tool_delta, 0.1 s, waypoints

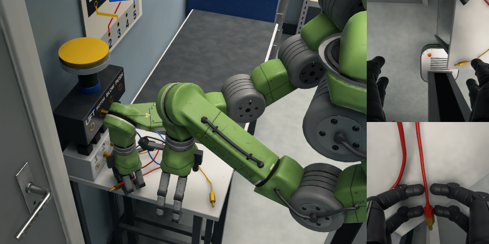R -134 935 758, 0 100 0, 51 0 -86, 6, tips 18 -12 130, 18 11 130, -18 15 130, -18 -14 130. L 10 745 595, 0 100 0, 30 0 95, 126, tips 18 74 147, 18 -74 147, -18 -74 147, -18 74 147. Base. Camera 932, 2 67 74, 100 -3 0

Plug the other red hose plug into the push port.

R502501504500501501494t500502500i500496500m500501501r500500501 L500500500 B500500500
